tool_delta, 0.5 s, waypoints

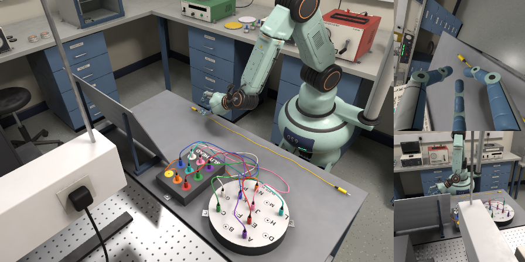R 7 702 1035, -56 53 64, 34 85 -40, 22, tips 0 -23 147, 15 9 147, -15 8 146. Base. Camera 766, -3 63 78, 100 4 0

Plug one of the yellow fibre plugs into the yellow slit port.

R504504536502497496501i500500500m500501501 B500500500
